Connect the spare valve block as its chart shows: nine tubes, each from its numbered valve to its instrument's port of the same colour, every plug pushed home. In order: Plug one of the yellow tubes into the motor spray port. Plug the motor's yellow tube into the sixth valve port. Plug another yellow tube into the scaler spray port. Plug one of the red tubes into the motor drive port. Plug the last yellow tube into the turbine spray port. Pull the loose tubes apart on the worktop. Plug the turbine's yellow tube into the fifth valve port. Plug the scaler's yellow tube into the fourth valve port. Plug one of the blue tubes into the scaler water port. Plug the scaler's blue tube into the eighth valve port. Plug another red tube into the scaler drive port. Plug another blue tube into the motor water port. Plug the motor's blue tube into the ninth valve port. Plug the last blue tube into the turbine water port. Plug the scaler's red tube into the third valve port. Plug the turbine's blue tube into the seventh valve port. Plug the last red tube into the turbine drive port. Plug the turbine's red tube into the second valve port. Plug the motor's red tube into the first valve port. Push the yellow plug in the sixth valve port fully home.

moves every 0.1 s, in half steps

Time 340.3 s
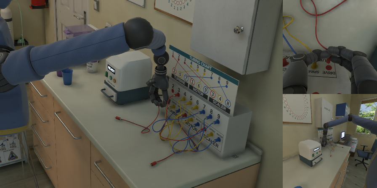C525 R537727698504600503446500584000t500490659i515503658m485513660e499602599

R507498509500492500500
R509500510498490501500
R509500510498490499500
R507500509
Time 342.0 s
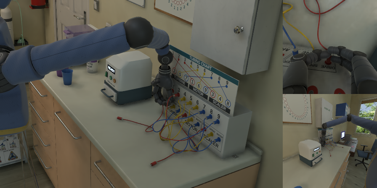C525 R542728702504600503440500580000t500490659i515503658m485513660e500603604

R510496508
hold
hold
R499498502500500500500
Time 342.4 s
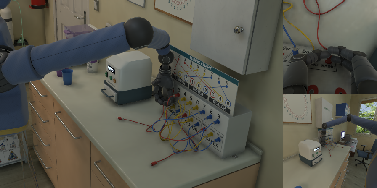C525 R542728702504600503440500580000t500490659i515503658m485513660e500604605

hold
hold
hold
R496496501
hold
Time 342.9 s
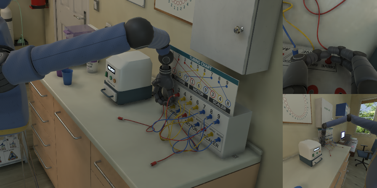C525 R542728702504600503440500580000t500490659i515503658m485513660e500604604

hold
hold
Rt500515490i500492496m500486493
R501496504t500512491i500494497m500488494
R504496507t500504496i500503500m500495497
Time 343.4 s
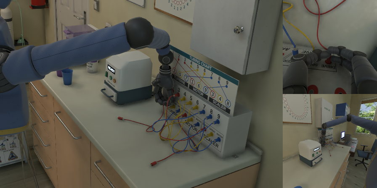C525 R542728702504600503440500580000t500490660i515503658m485513660e500604604

R506496507t500495498i500511501m500501499
R506496507t500492499i500513502m500503500
Rt500492500i500514503m500504500
Rt500493501i500507502
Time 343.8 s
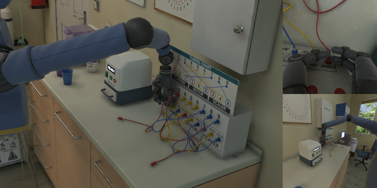C525 R542728703503600503440500580008t500485657i515515660m485515660e500604605

Rt500493501i500502500m500501500
Rt500494502
Rt500494502
R505494503
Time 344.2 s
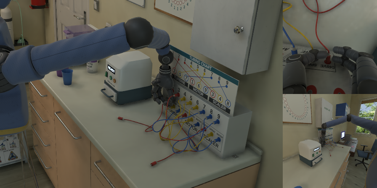C525 R542728703504600503440500580012t500482657i515517660m485517660e500604605

R504494501
R504494499t500496502
R501492498t500496503
R493494498
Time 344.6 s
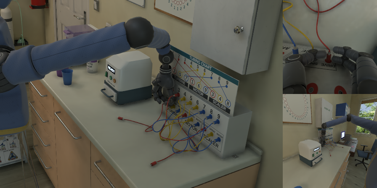C525 R543727703504600503440500580015t500479659i515517660m485517660e500603605

R486492494t500499502
R478490489502500499500
R471486485t500503499
R464484483t500502498i500501500m500502500
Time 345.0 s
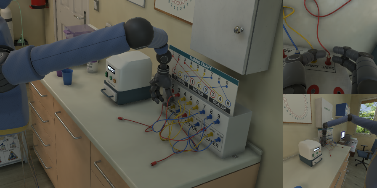C525 R539726700504600504440500580016t500479660i515517660m485517660e500602600

R462474481500498500500t500497498i500505500m500506500
R460464482498494501500t500496499e489476476
R456446483498486501500i500504500e482460478
R455430487499476502500
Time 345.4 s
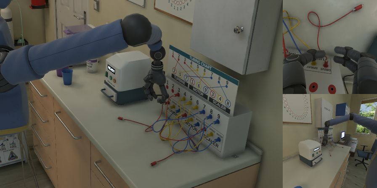C525 R531719696505600504436500577023t500476659i515522660m485522660e497596594

R452418492499462502500
R449420497498446501500
R442434501498432501500e473450493
R437456503497424503500e475454501
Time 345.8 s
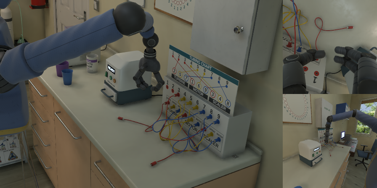C525 R520703695503600505411500547024t500476659i515522660m485523660e490584589

R435484503496418501500e483470505
R432508502496414501500e491482507
R430528501498414501500e497492511
R428544501498412501500e502500516
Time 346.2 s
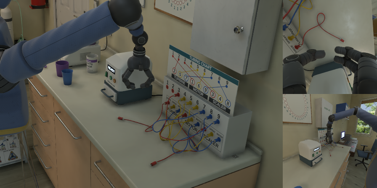C525 R505704695501600503401501484024t500476659i515522660m485523660e487578591

R430554503498414501500e506508521
R430560503498414501500e509510526
R432562502499418498500e512514528
R432562502499420498500e512516530
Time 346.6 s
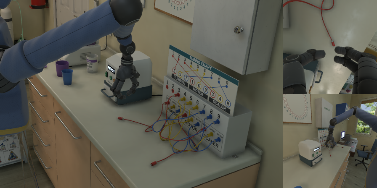C525 R491717695500600501431501427024t500476659i515522660m485523660e488579597

R442560501500432500500e514522529
R457556501500448500500e516524527
R471552500500466500500
R482546501500482500500
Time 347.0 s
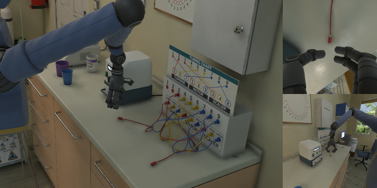C525 R481731695500600500467500406024t500476659i515522660m485523660e491584605

R492536502500494500500
R496530501500498500500
R498520501
R496512501
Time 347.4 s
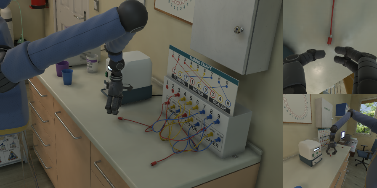C525 R480738695500600500470500405024t500476659i515522660m485523660e494589607

R496504501
hold
R499498502
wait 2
R498498501t500503500i500499500m500499500
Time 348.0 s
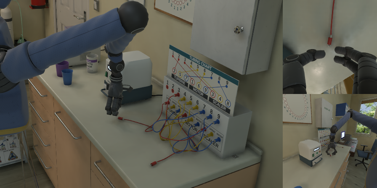C525 R480739695500600500470500405024t500476659i515522660m485523660e494590607

R506500498500502500500
R515502496500504500500t500505498i500497499m500497499
R529508492500508500500t500501500i500499500m500499500
R541512489500510500500t500503499i500497499m500497499e513532473
